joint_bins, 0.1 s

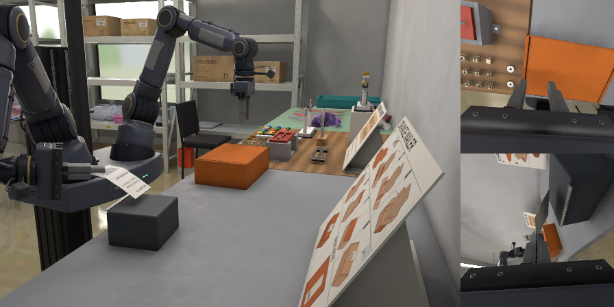R joints 41 27 -25 110 -109 -94 121, 390 -367 956, 67 74 -11, -14 -2 -99, 0. L joints -24 21 -23 89 -12 72 15, 471 228 1003, 0 0 -100, 16 -99 0, 36. Torso joints 456. Base. Camera 994 -978 1195, -42 88 -24, 90 43 1

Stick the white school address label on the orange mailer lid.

120 124 131 141 135 140 123 0 128 128 128 128 128 128 128 83 128 128 128 128
